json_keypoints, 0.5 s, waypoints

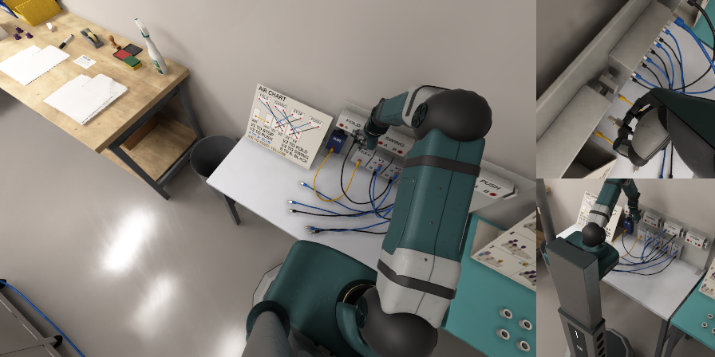R 647 180 1077, 20 62 -76, -5 -77 -64, 2, tips 18 35 106, 19 58 109, 6 45 62. Base. Camera -6 204 1846, 38 22 -90, 50 -86 0
{"arm": {"points": [622.5, 105.1, 1167.6, 647.2, 188.2, 1083.8, 646.1, 171.2, 1069.6], "thumb": [18.5, 34.6, 106.4], "index": [19.0, 58.4, 108.7], "middle": [6.2, 45.2, 62.4]}, "base": [0.0, 0.0, 0.000]}

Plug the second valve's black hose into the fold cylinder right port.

{"arm": {"points": [636.7, 104.8, 1168.0, 659.7, 186.8, 1082.9, 658.8, 171.3, 1070.2], "thumb": [18.6, 40.9, 103.2], "index": [20.1, 50.4, 104.5], "middle": [6.3, 44.4, 62.9]}}
